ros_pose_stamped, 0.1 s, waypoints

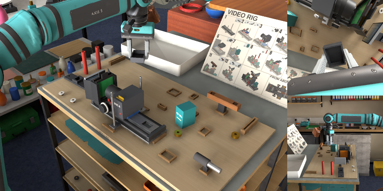R 684 -169 187, 1 0 -100, -32 95 0, 49. Base. Camera -151 -637 665, 73 39 -57, 47 -88 -1
pose: {position: {x: 0.6840, y: -0.1687, z: 0.1873}, orientation: {x: -0.162, y: 0.987, z: 0.001, w: 0.003}}
gripper: {position: 0.0494}
base: {forward: 0.0000, left: 0.0000, turn_left: 0.000}

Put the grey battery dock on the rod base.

pose: {position: {x: 0.5783, y: -0.2471, z: 0.1973}, orientation: {x: 0.022, y: 1.000, z: 0.000, w: 0.001}}
gripper: {position: 0.0395}
base: {forward: 0.0004, left: -0.0001, turn_left: 0.000}
